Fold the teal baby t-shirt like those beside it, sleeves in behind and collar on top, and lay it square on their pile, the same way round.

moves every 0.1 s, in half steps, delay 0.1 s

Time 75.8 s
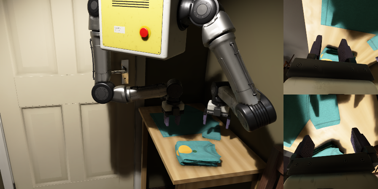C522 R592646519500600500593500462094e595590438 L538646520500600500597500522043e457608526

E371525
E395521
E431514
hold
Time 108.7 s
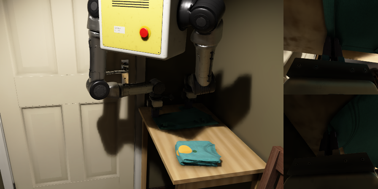C522 R574662605499600502522502402004e572595525 L521663575499600503522503403005e447608541

R504466482514500503500 L502490492514500503500
R505464479514500503500 L502490492516500504500
R506468475516500504500 L502490492516500504500
R506474473516500504500 L501492494516500504500
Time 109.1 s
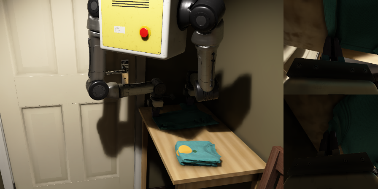C522 R575655602497599512522512403004e574600515 L522661573497599513522513403005e447608539

R506480473516500504500 L502494492516500504500
R506482473516500504500 L502494490516500504500
R507484467516500504500 L503494488516500504500
R508486465516500504500 L503494488516500504500
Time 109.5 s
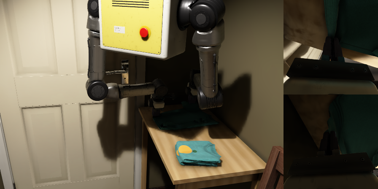C522 R577649596495597524521524405003e575603503 L522659572495597524521525405005e447608537

R508490465516500504500 L502496490516500504500
R508492465516500504500 L502496492516500504500
R508494465516500504500 L502498490518500504500
R508498465518500504500 L503500488518500504500
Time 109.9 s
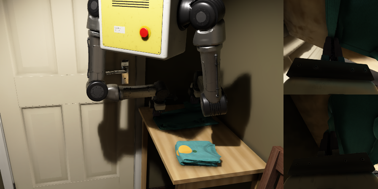C522 R578647588492593535521536409003e576606490 L523658570492593535521536409005e447608535

R507502467518500504500e507502440 L503500488518500504500
R507506467518500504500e507500442 L503500488518500504500
R507508467518500504500e503498443 L503500488518500504500
R507512467518500504500e501496443 L501500488518500504500
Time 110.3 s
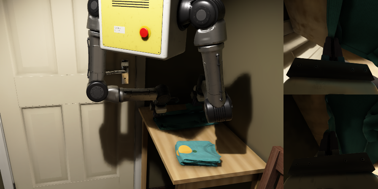C522 R580647581490588547519548414003e578606478 L523658567489587547519549415005e448608533

R507514469518500504500e502496445 L500502490520500504500
R507516469520500504500 L502502490520500504500
R505518470518500504500 L502500490518500504500
R506518473516500504500 L502500490516500504500
